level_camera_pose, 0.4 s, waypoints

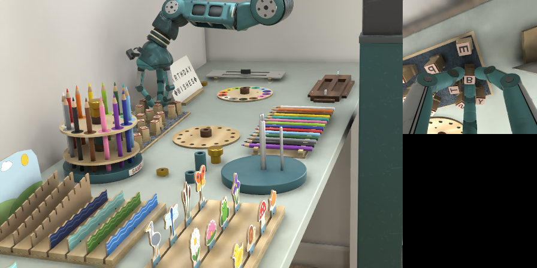R -146 472 1758, 0 100 0, 94 0 35, 18, tips 0 -18 154, 15 9 154, -14 8 154. Base. Camera 515, -2 31 95, 100 6 0
R464618690500600500594500535018t500500500i500500500m500500500 B500500500

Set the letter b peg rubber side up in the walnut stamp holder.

R464618690500600501594500534002t500508495i489494493m510494494 B501500500
